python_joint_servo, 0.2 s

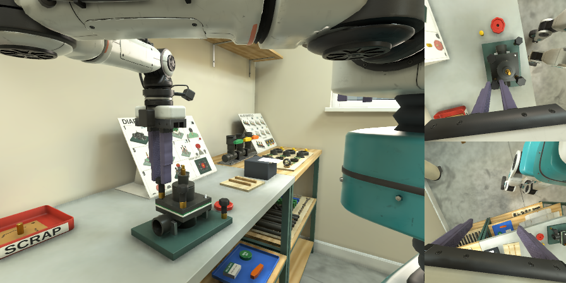R joints 133 65 -99 121 -58 107 -121, 322 -280 1149, 0 0 -100, 0 100 0, 128. L joints 90 59 -89 105 90 -90 156, 450 293 956, 0 0 -100, -94 -34 0, 24. Torso joints 389. Base. Camera -71 461 1113, 85 -51 -13, -51 -86 0
right.servo_j([2.322, 1.138, -1.721, 2.105, -1.017, 1.861, -2.115])
right.gripper.move(0.128)
left.servo_j([1.563, 1.030, -1.556, 1.839, 1.568, -1.576, 2.731])
left.gripper.move(0.024)
torso.move(0.389)
base.move(0.000, 0.000, 0.000)

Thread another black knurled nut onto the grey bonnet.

left.servo_j([1.563, 1.031, -1.555, 1.839, 1.568, -1.577, 2.730])
left.gripper.move(0.015)
